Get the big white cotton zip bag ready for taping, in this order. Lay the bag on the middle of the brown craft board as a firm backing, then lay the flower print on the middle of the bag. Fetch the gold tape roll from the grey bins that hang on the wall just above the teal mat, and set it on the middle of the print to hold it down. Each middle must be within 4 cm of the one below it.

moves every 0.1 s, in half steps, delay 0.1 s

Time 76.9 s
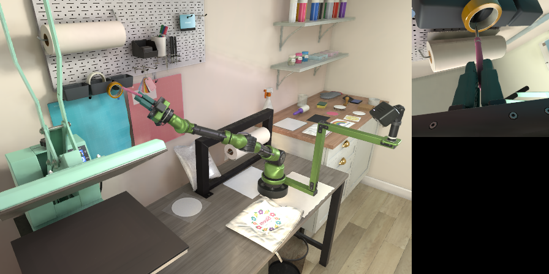C524 R425581535422438500455557431010e542645546

hold
hold
hold
R512502495502500502500
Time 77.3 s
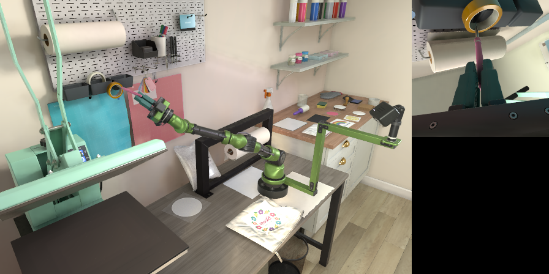C524 R425581535422438500455557431010e542645546

R523506491506502502500
R535508486508502503500
R543512483510502503500
R549518475512500503500
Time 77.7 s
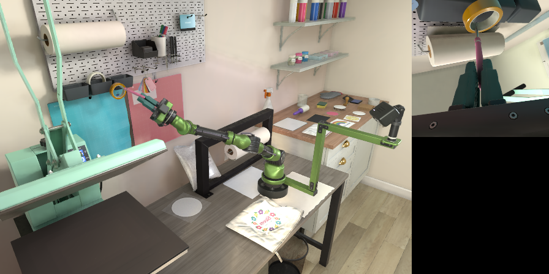C524 R430582534422437498454559434010e547644542

R552524467516494505500
R551534457520486505500
R549544447522476503500
R546550439524472501500
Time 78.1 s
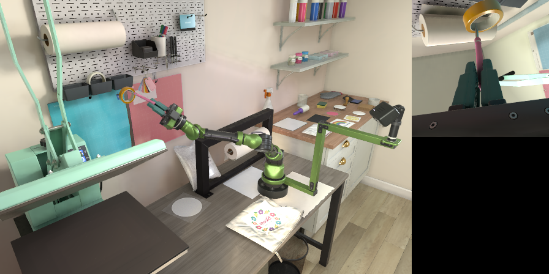C524 R441587527425435487454565439010e560640538

R544550439526470500500
R546550439526470502500
R548552441526468502500
R551554443524470504500e518490505
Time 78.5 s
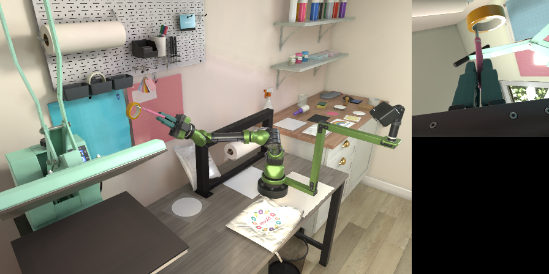C524 R451598514431440460466575444010e568634539

R553554449524470504500e512492503
R557554452524470506500
R560554458523470509500
R562554460523470513500
